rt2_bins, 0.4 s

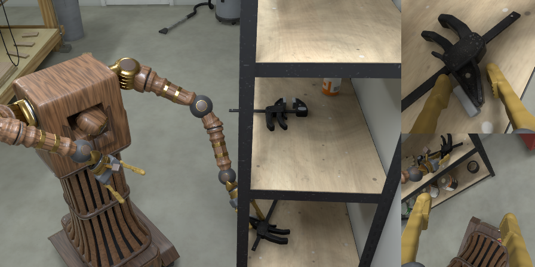R 436 -21 870, 36 50 -79, 9 -86 -51, 98. L 631 380 545, 77 0 -64, -4 -100 -6, 50. Camera 1368 -436 1842, -62 48 -61, 64 77 -4

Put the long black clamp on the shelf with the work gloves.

0 128 128 128 128 128 128 5 119 128 139 128 128 128 102
